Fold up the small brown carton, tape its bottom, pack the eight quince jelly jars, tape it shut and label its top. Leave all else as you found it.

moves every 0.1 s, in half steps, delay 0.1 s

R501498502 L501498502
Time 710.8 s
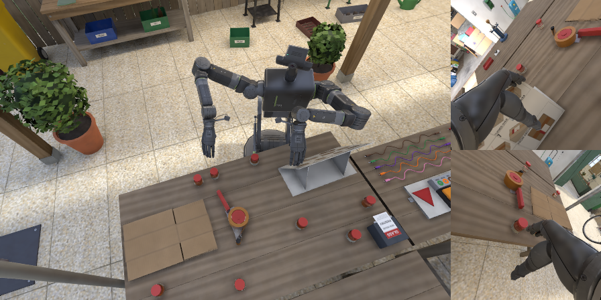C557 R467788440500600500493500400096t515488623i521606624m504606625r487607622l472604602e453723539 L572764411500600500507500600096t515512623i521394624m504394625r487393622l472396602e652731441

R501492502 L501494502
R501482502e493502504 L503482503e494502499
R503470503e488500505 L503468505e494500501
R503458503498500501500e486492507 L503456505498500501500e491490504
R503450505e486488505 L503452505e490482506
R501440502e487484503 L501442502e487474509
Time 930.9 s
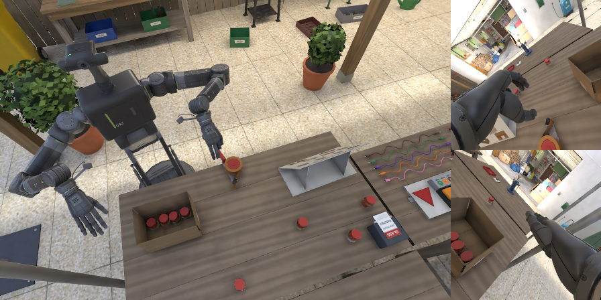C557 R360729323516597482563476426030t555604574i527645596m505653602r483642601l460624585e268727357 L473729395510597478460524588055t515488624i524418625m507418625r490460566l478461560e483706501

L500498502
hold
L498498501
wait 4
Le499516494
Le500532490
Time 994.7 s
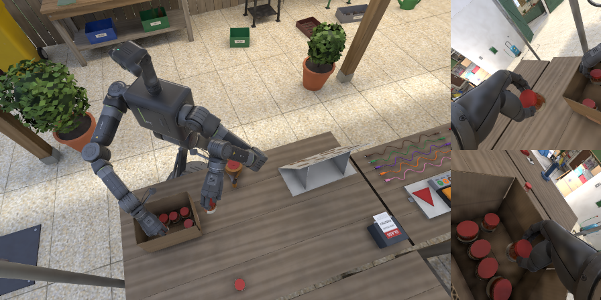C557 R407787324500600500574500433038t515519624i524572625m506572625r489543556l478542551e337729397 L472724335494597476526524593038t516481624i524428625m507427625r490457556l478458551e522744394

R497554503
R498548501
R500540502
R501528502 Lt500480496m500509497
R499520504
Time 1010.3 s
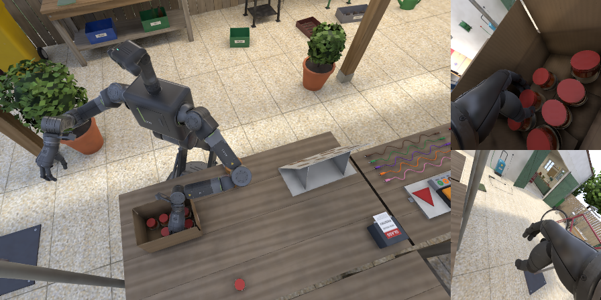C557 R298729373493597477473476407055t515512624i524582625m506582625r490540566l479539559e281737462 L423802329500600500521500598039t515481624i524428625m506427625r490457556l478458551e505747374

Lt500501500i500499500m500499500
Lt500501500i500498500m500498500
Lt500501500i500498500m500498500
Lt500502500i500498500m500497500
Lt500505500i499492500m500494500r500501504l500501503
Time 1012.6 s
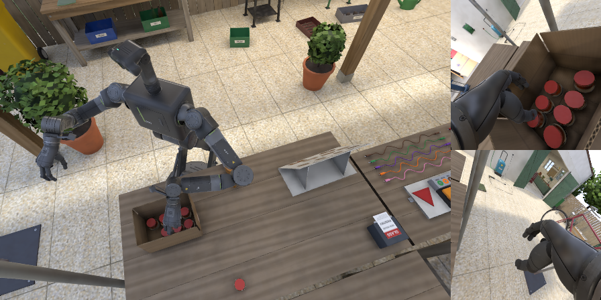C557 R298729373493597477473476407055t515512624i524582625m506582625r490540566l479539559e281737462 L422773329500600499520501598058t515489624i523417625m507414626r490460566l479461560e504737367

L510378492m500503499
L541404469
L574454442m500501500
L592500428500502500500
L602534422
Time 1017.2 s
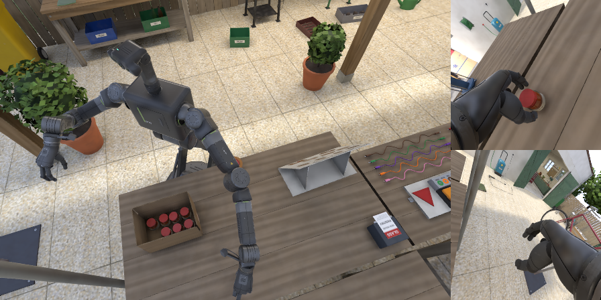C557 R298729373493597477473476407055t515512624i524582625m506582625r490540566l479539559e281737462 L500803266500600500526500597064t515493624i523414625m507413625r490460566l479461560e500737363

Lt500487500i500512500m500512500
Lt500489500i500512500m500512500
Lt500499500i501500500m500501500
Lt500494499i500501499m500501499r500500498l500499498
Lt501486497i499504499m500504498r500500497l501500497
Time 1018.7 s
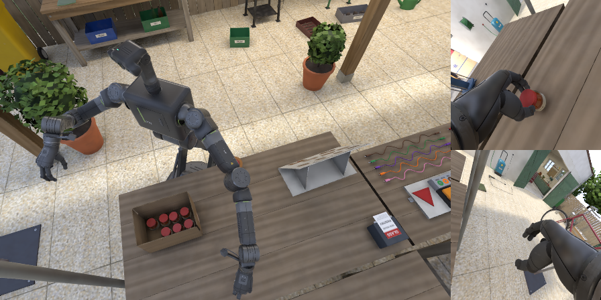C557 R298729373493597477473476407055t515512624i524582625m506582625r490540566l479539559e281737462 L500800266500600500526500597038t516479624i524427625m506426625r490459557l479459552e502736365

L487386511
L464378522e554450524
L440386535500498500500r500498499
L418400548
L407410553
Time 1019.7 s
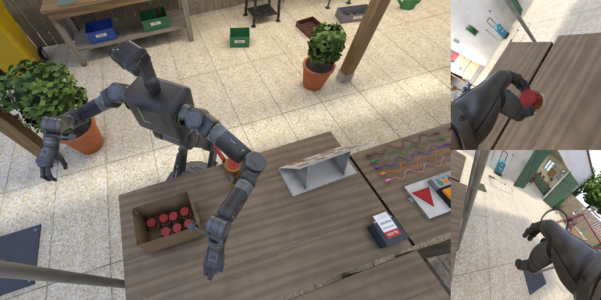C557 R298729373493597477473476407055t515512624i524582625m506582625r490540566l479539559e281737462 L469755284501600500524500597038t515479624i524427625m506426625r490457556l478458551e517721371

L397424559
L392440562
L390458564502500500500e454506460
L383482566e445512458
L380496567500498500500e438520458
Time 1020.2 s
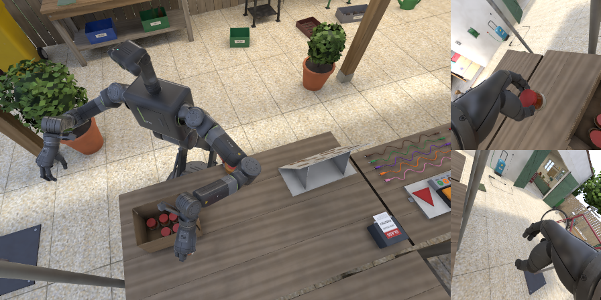C557 R298729373493597477473476407055t515512624i524582625m506582625r490540566l479539559e281737462 L443741298500600500523500597038t515479624i524427625m506426625r490457556l478458551e507722363

L380508569500498500500e426526457
L382508570e418524457
L382508568e407526459
L385514565500498500500t500481496i499509499m500510497e404524462
L395532557e410528474
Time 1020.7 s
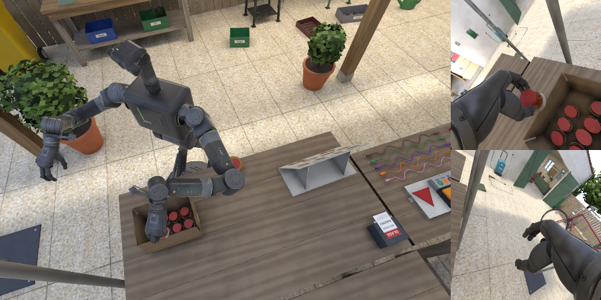C557 R298729373493597477473476407055t515512624i524582625m506582625r490540566l479539559e281737462 L413744315500600499521501598038t515479624i524427625m506426625r490457556l478458551e487728353

L409556544e425532486
L437580522502500500500
L462598503
L482602491
L490600489
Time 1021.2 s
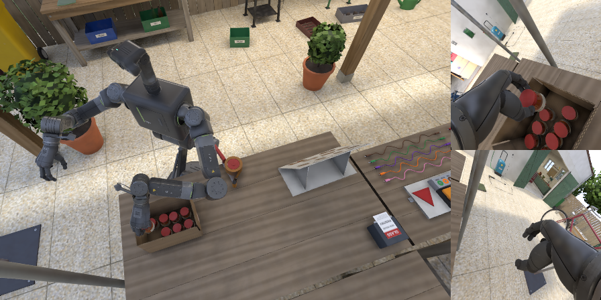C557 R297729373493597477473476407055t515512624i524582625m506582625r490540566l479539559e281737462 L395761321501600500520500598038t515480624i524427625m506426625r490457556l478458551e476738353

L494594492
L495586495
L497578497e504526516
L498570500e503522513
L502564500e503520513
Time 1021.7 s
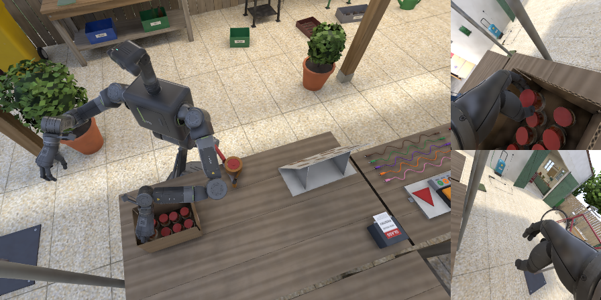C557 R298729373493597477473476407055t515512624i524582625m506582625r490540566l479539559e281737462 L393784319500600500521500598038t514480624i524427625m506426625r490457556l478458551e476746358

L502562500
L502554500
L501546502
L502534500
L502522500
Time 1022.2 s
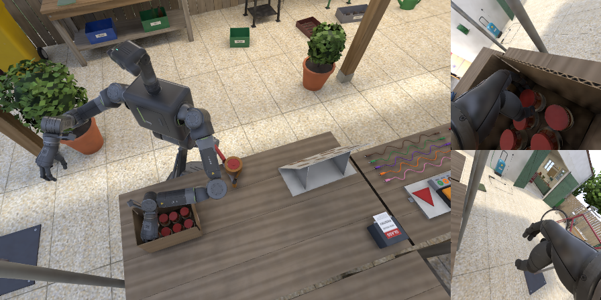C557 R298729373493597477473476407055t515512624i524582625m506582625r490540566l479539559e281737462 L393799319500600500521500598038t514480624i524427625m506426625r490457556l478458551e476751361

L502510500
hold
hold
hold
hold
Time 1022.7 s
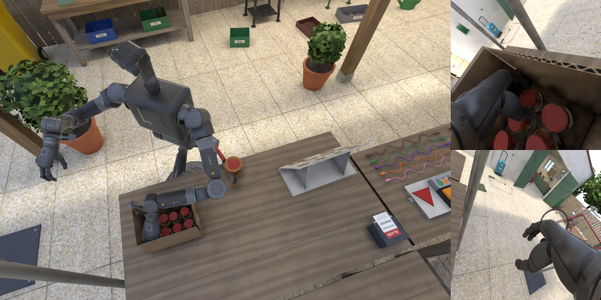C557 R298729373493597477473476407055t515512624i524582625m506582625r490540566l479539559e281737462 L393801319500600500521500598038t514480624i524427625m506426625r490457556l478458551e476752361

hold
L504498501t502481496
hold
hold
L502498500
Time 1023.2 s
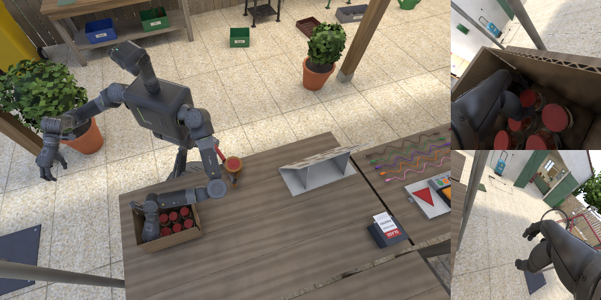C557 R298729373493597477473476407055t515512624i524582625m506582625r490540566l479539559e281737462 L394801319500600500521500598038t515480624i524427625m506426625r490457556l478458551e477752362

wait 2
Lt501490498i499505499m500505498
Lt500499500i500501500m500501500
Lt500501500i500499500m500499500
Lt500501500i500498500m500498500
Lt500501500i500497500m500497500
Lt500502500i500497500m500497500
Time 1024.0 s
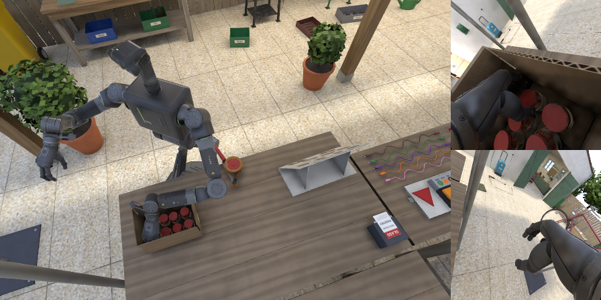C557 R298729373493597477473476407055t515512624i524582625m506582625r490540566l479539559e281737462 L394801319500600500521500598043t515482624i524424626m506424625r490457556l478458551e477752362

Lt500507500i500494500m500492500r500502503l501502502
L502498500t500506500m500491500r500503504l500501503
Lm500491500r500502506l500502506
Lm500493499
Lm500494499l500500503
Lr500500502l501500502
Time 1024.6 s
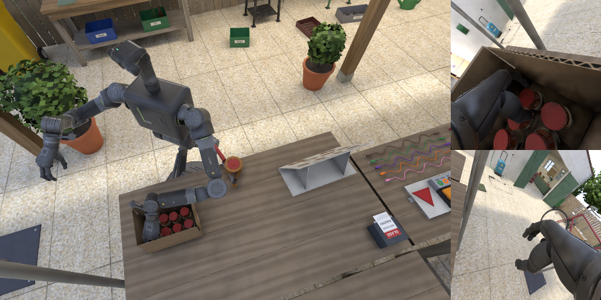C557 R298729373493597477473476407055t515512624i524582625m506582625r490540566l479539559e281737462 L394801320500600500521500598055t515488624i524419626m507417625r490460562l478461557e477752362

Lr500500502
Lr500500502
Lm499496500r500500502l500500501
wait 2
L503472497
L503444497
L503408497e503466478
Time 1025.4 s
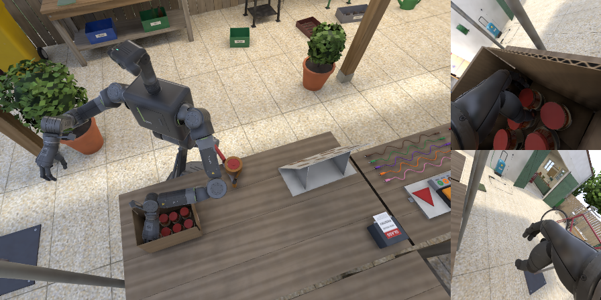C557 R297729373493597477473476407055t515512624i524582625m506582625r490540566l479539559e281737462 L393799320500600500521500598056t515488624i524419626m506416625r490460566l478461559e477751361

L505390497m500498500e500456473
L508372502e499452471
L511368507e498452473
L516366512m500501500e496450472
L519366515500500500500m500504500e500444473
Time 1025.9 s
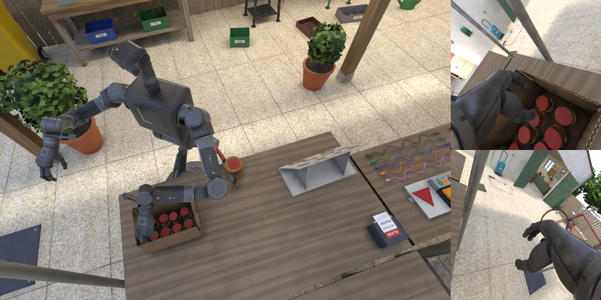C557 R298729373493597477473476407055t515512624i524582625m506582625r490540566l479539559e281737462 L395771320500600500521500598057t515489624i524419626m506414625r490460566l478461559e477740354

L532374514496506501500
L545376509491514504500
L568388498484524506500
L582400491482532508500
L588420487479536509500
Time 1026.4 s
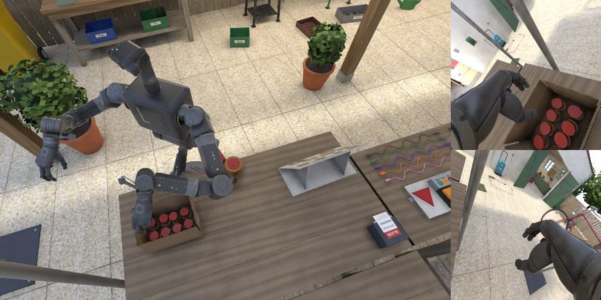C557 R297729373493597477473476407055t515512624i524582625m506582625r490540566l479539559e281737462 L405742321497600492531509595055t515489624i524419626m506418625r490460566l478461559e490728354

L579438487479534509500
L563456487482528506500
L544466490486520505500
L522480495493512502500
L506492499498504501500
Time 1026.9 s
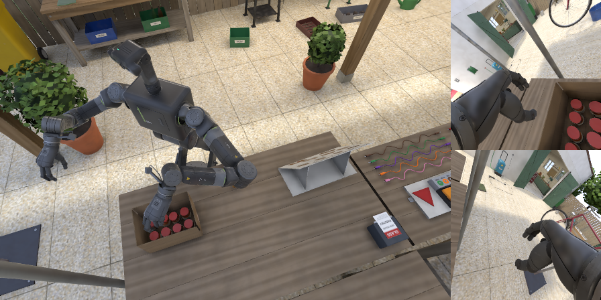C557 R298729373493597477473476407055t515512624i524582625m506582625r490540566l479539559e281737462 L421729317487597479552524582055t515489624i524419626m506418625r490460566l478461559e509721364

L500498500
hold
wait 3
L500500502
hold
hold
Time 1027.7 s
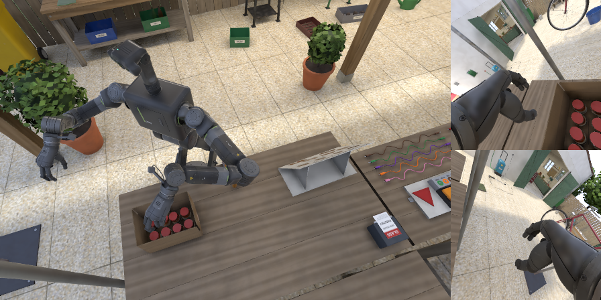C557 R298729373493597477473476407055t515512624i524582625m506582625r490540566l479539559e281737462 L421729317487597479552524582055t515489624i524419626m506418625r490460566l478461559e509722365

hold
B500500501
B499498508
B497494520
B494489536
B492485550
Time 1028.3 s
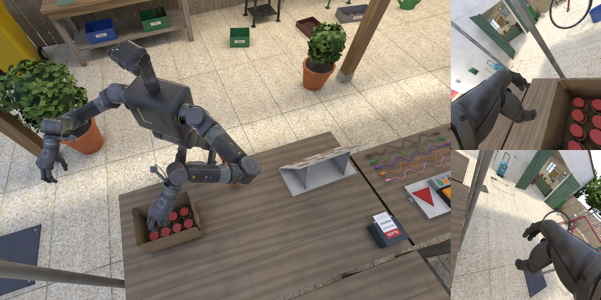C557 R301729369494597477478476406055t515512624i524582625m506582625r490540566l479539559e279737458 L427729319488597479548524584055t515489624i524419626m506418625r490460566l478461559e512722372

B490482561
B490479570
B489478575
B489477578
B489477576
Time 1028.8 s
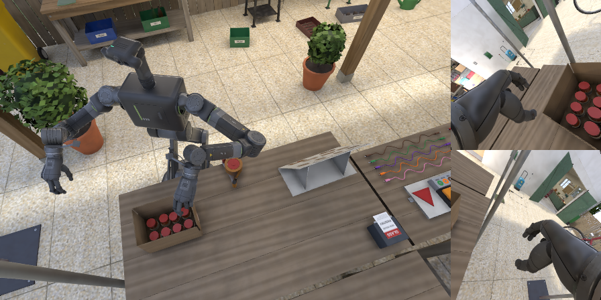C557 R316729354500597476501476403055t515512624i524582625m506582625r490540566l479539559e274737435 L450729337494597476526525593055t515489624i524419626m506418625r490460566l478461559e521722409

B490479571
B490482563
B491484555
B493488541
B496492526
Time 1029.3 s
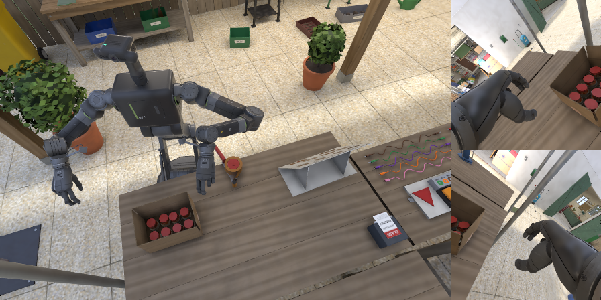C557 R332729345505597477522476405055t515512624i524582625m506582625r490540566l479539559e274737414 L467728357499597475505525597055t515489624i524419626m506418625r490460566l478461559e521722442

B499497511
hold
hold
hold
hold
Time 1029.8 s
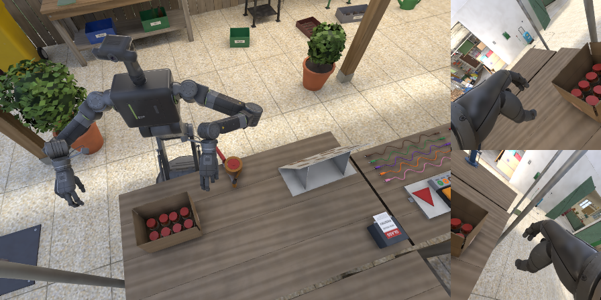C557 R334729343506597477524476406055t515512624i524582625m506582625r490540566l479539559e274737412 L468729358500597476503524597055t515489624i524419626m506418625r490460566l478461559e520722444

hold
hold
hold
hold
Li500499500
Lt516494501i501490499m500496501r500500502
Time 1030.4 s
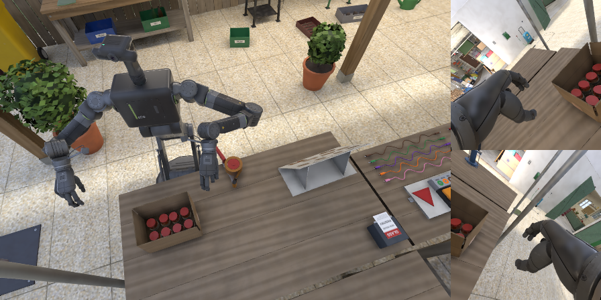C557 R334729344506597477524476406055t515512624i524582625m506582625r490540566l479539559e274737412 L468729358500597476503524597056t515489624i524418626m506418625r490460566l478461559e520722444

Lt542470493i502471494m500481502r500502515l500501506
Lt553447477i502452482m499456496r497477547l497493530
Lt536432460i502453475m498442481r493426547l487458544
Lt503436455i501470479m498453476r493396511l478425523
Lt484458471m499475482l484431498
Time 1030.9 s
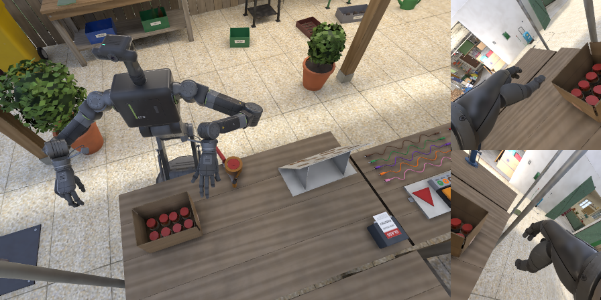C557 R334729344506597477524476406055t515512624i524582625m506582625r490540566l479539559e274737412 L468729358500597476503524597043t573417587i527362602m505356611r484391620l464421606e520722444

Lt484479485i500495495m500490491l494460484
Lt492494497r500492492l501489491
Lt496498500l501494494
Rt516506501i500510499m500504501r500500501 Ll501496495
Rt542529493i501529495m500519502r500500517l500499504 Ll500496496
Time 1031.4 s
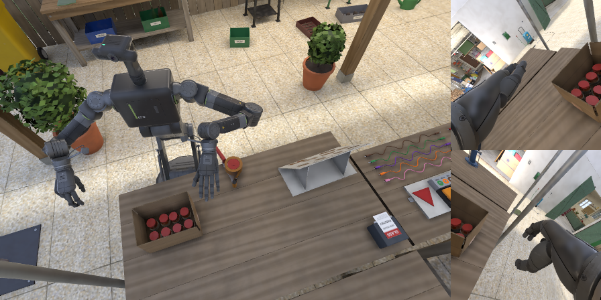C557 R334729344506597477524476406056t519513625i524584625m506583625r490540566l479539559e274737412 L468729358500597476503524597030t556396575i527357597m504346602r483355598l460379587e520722444

Rt553552477i502550481m500545496r497527548l496507529
Rt536568460i502546475m499558481r492579546l487540544
Rt503565455i501525483m498547476r493597514l478575524
Rt484543470i500509492r496575483l484574497
Ri501506494m499509491l496541485
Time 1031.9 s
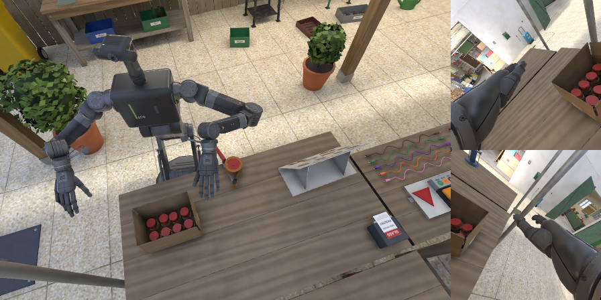C557 R334729344506597477524476406031t566598576i526638602m504650605r482634608l459608598e274737412 L468729358500597476503524597030t556396575i527357597m504346602r483355598l460377585e520722444

Rt490505499m500503497r500511490l501510492
R502498500502502499500t496502500l502503496 L498498500501498502500
R515500499512506493500 L489498493508492510500
R534500496524512487500 L477498484515484522500
R556502491536520480500 L465498473524476537500
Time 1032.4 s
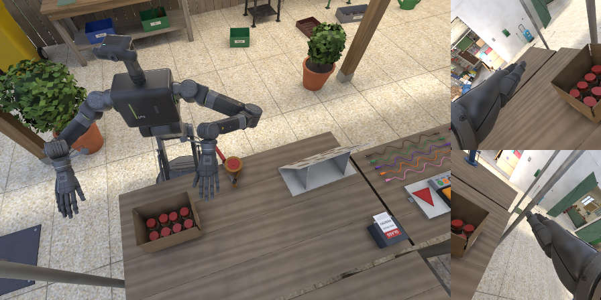C557 R337729344509598484519482404029t556604574i527643597m504653602r482645598l461619590e278737408 L466728357494598480497520598030t556396575i527357597m504346602r483355598l460377585e518723440

R571504489547528475500t501499500l499503496e558474430 L455500464530468546500
R579506488555532468500e551454436 L450500461534464554500
R579504488558534467500t499500500e540446446 L446500460538460557500
R580506491558534467500t499500500e538450454 L445500462537460559500
R582506493560534467500e539458460 L443502463537460559500
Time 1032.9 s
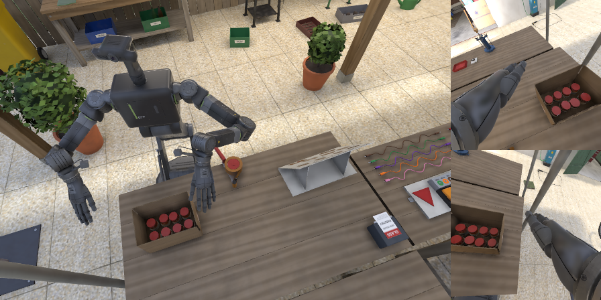C557 R357731342534591522494525403029t556604574i527643597m504653602r482645598l461620589e290727393 L452729348454589500466482592030t556396575i527357597m504346602r483355598l460377585e507726423

R582508493560534465500e542468465 L445502466537460559500
R582508493558534465500e546484470 L445504466537460559500
R582510493558536467500e554504474 L443506465537460559500
R582510493558536467500 L443504465537460559500
R581514495558534467500 L442506467538460557500
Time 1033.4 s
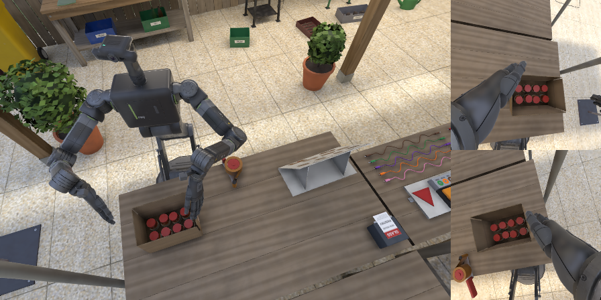C557 R378732341567558546484572433029t555604574i527643597m504653602r482645598l461620589e302725386 L437729339416555502460436566030t556396575i527357597m504346602r483355598l460377585e496732413

R583512498558534465500 L440508467539458559500
R582512500558534467500 L440514469537460559500
R582512500558534467500 L439520471538460557500
R574510500550530471500 L447522475533464549500
R564510501544526474500 L451522480528470544500
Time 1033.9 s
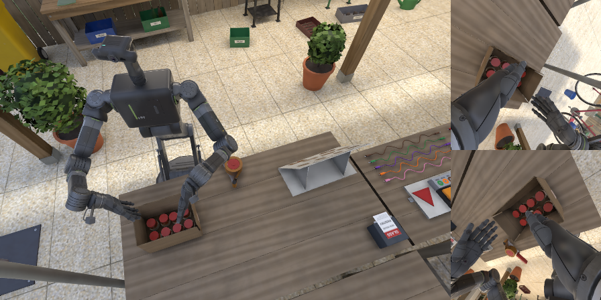C557 R400734339590513541495598479029t555604574i527643597m504653602r482645598l461620589e316735385 L422732330403512481483406529030t556396575i527357597m504346602r483355598l460377585e485743411

R547506501533520481500 L463518485521476534500
R534504502526516486500 L472516489515482524500
R518500502 L487508495509490513500
L494502501
hold
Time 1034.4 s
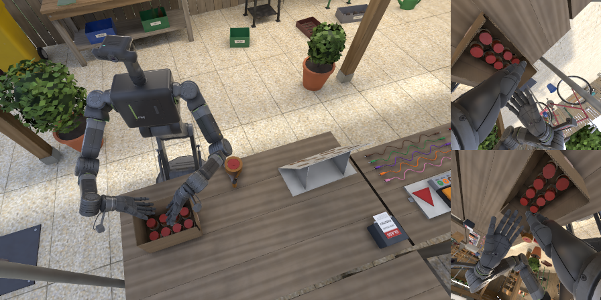C557 R408735339595497532504600497029t555604574i527643597m504653602r482645598l461620589e320740386 L416735327405497469498401516030t556396575i527357597m504346602r483355598l460377585e480749412

R498498501500500500500
hold
hold
R499496504
R499496506 L500496502
R499496506
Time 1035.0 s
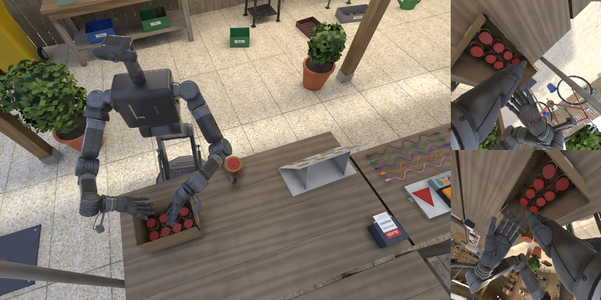C557 R408734339595497532504600497029t555604574i527643597m504653602r482645598l461620589e320740386 L416735327405498469498401516030t556396575i527357597m504346602r483355598l460377585e480749412

hold
hold
hold
R499512504l499503497 L500512502
R499530504 L500530500
R497550503 L500550498
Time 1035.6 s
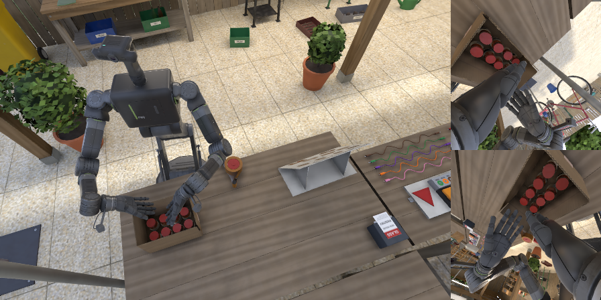C557 R408737340595497532504600497029t555604574i527643597m504653602r482645598l460622586e320742387 L416737327405498469497401516030t556396575i527357597m504346602r483355598l460377585e480750413

R497560505l500502498 L501560496
R495566513 L503566488498498501500
R490560524l500499500 L507560479
R483542545500498500500 L514542458500498500500
R479522561 L518520443
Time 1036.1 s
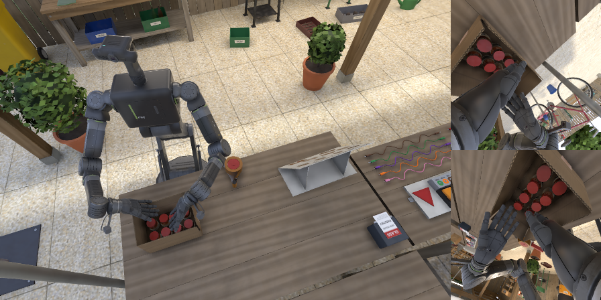C557 R406751344595497532504600497029t555604574i527643597m504653602r482645598l461620589e316750392 L418752322405497469498401516030t556396575i527357597m504346602r483355598l460377585e478755414

R480512563e455526534 L519504441
R484502550 L515500454
R498488510r496501499 L503488495i504499499
R511476472r494501499 L490474533i509498498
R515450465r492501499 L488450542i511499498
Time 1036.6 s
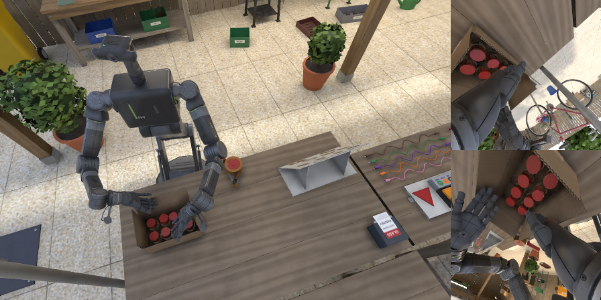C557 R403751349594496533505600496029t555604574i527643597m504653602r488645597l460620589e312752395 L420751316405497468498401514030t556396575i521357597m504346602r483355598l460377585e476750410

R512432476r493500500 L492430531i509499499
R507428489r493499500 L496426517
R502436492r498499501 L495436513i501500500e513476489
R499452496r501500500 L496454509i498501501
R501464496r503500500 L498466508i497501501
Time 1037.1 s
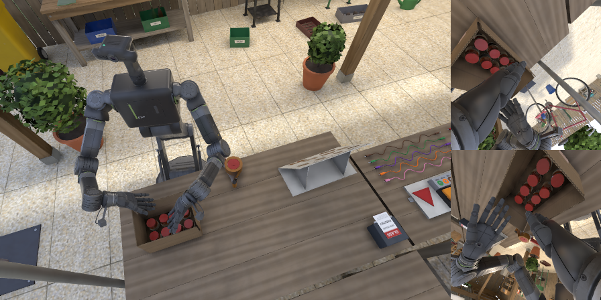C557 R405737345595497532504600498029t555604574i527643597m504653602r481645597l460620588e315744389 L418737320405497468498401516030t556396575i529356596m504346602r483355598l460377585e479747409

R502480500 L499480506
hold
hold
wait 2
R483498486491502502500 L517498514498500493500
R463500466483502504500 L538498530493498488500
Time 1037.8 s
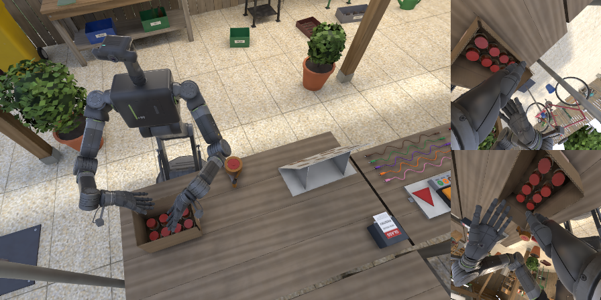C557 R405734344595497532504600496029t555604574i527643597m504653602r482645597l460621588e315742388 L419735321405498468497401516030t556396575i527357597m504346602r483355598l460377585e480746409

R442500444471504507500 L563500546489494479500
R430502433467506510500 L577502556488494474500
R422502425462506511500 L590502563486494472500
R416506422460506513500 L591508566484494471500
R425524426462506513500 L578526560486494472500
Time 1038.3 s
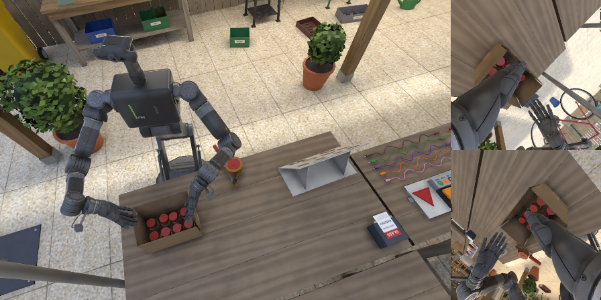C557 R388736327595514527495595468029t555604574i527643597m504653602r482645597l460621588e309736387 L438736334408514463475407526030t556396575i527357597m504346602r483355598l460377585e496747423

R440544436467506510500l500502497 L560548550488494474500
R472566464478504507500 L526566527
R500576490 L498572508
R517566506 L483560496500500500500
R515550506 L484546496
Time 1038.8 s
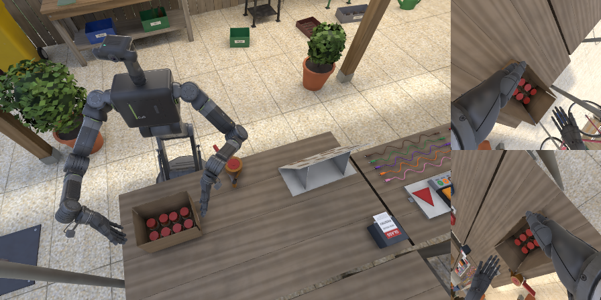C557 R382751319595523522490588453029t555604574i527643597m504653602r482645597l461621588e307740390 L445751339411522459464412530030t556396575i527357597m504346602r483355598l460377585e500753434

R507524506 L492522500
hold
R499498504 L499498504
L500498502
hold
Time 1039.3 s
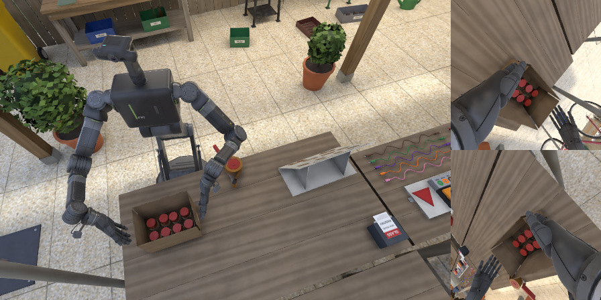C557 R383755319595523522489588453029t555604574i527643597m504653602r482645597l461621588e308742391 L444755339412522459464412530030t556396575i527357597m504346602r483355598l460377585e500754435

hold
L498498501
R503498503 L494498501
R507498506 L490498500
R511498507 L488498499
R511498507 L486498499
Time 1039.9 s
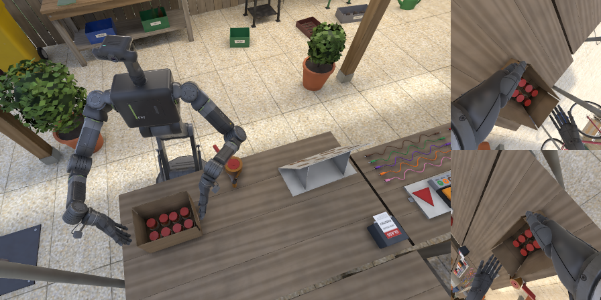C557 R384755319595523522490588454029t555604574i527643597m504653602r482645597l461621588e308742391 L443755339412522459464412530030t556396575i527357597m504346602r483355598l460377585e499754434

R513498507 L486496499
R513498507 L486496497
R511498507 L488496497
R511498505 L488498497
R511498505 L488498499
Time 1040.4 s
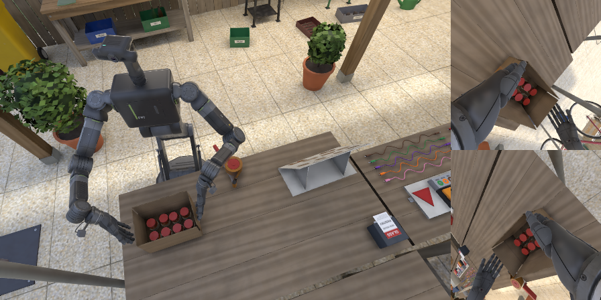C557 R387755320595523522489588454029t555604574i527643597m504653602r482645597l461621588e309743390 L440755338412522459464412530030t556396575i527357597m504346602r483355598l460377585e497755432

R511498507 L488500499
R511498507 L486498499m500500499
R511498507 L484498498
R511498507e500496498 L484498496m500501501
R511498507 L486500497
